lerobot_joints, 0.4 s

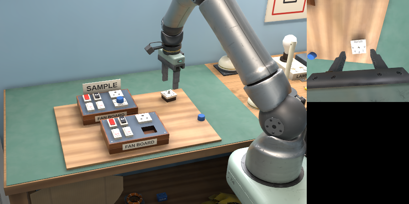R joints 55 38 -32 99 25 50 70, 145 -523 886, 0 0 -100, 20 -98 0, 63. Torso joints 485. Base. Camera 618 704 1578, -27 -82 -51, -95 31 2
{"j1.pos": 55.0, "j2.pos": 38.3, "j3.pos": -32.3, "j4.pos": 99.0, "j5.pos": 25.3, "j6.pos": 50.1, "j7.pos": 70.1, "grip.pos": 57, "t1.pos": 484.7, "forward.pos": 0.0, "left.pos": 0.0, "turn_left.pos": 0.0}

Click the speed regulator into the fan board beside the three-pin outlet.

{"j1.pos": 55.4, "j2.pos": 39.6, "j3.pos": -31.6, "j4.pos": 99.2, "j5.pos": 26.3, "j6.pos": 48.6, "j7.pos": 69.5, "grip.pos": 57, "t1.pos": 484.6, "forward.pos": 0.1, "left.pos": 0.0, "turn_left.pos": 0.0}
